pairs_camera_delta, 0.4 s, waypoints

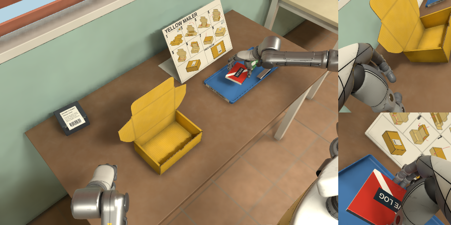R 355 -206 1461, 0 61 79, -81 -46 36, 84, tips 10 -1 134, 25 99 135, 6 100 135, -11 100 131. L -190 246 983, 1 50 87, -4 87 -49, 10, tips 17 -32 122, 18 -70 124, 7 -47 80, -11 -43 71. Base. Camera 1901, 0 -61 -79

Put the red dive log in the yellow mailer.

R: position x=-17 y=-35 z=-42 rotation rx=-0.2 ry=-0.4 rz=-0.1 grip=-15 thumb thumb_x=+1 thumb_y=+32 thumb_z=+0 index index_x=-1 index_y=-18 index_z=+0 middle middle_x=+0 middle_y=-9 middle_z=+0 ring ring_x=+0 ring_y=-3 ring_z=+1 | L: position x=+0 y=+0 z=+0 rotation rx=+0.0 ry=+0.2 rz=-0.1 grip=-1 thumb thumb_x=+0 thumb_y=+0 thumb_z=+0 index index_x=+0 index_y=+0 index_z=+0 middle middle_x=+0 middle_y=+0 middle_z=+0 ring ring_x=+0 ring_y=-1 ring_z=+0 | base forward=+0 left=+0 turn_left=+0.0
